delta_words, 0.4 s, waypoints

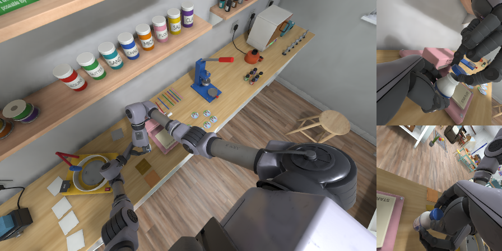R -244 721 187, -19 98 -3, 25 2 -97, 25, tips 15 26 124, 22 66 126, 5 66 125, -12 43 56, -28 40 51. L -262 784 184, 85 49 21, 22 2 -97, 37, tips 15 -19 125, 23 -71 125, 5 -70 125, -13 -67 122, -34 -73 109. Base. Camera 1691, 0 92 39, 100 0 0

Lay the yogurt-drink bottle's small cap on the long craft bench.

R right 3 up 13 tipaway 0 close 15t502521494i499489497m500490496r500500500l500500500 L left 3 down 2 away 2 ccw 1 close 15t503477494i500511498m500507498r500502500l500501500 B500500500
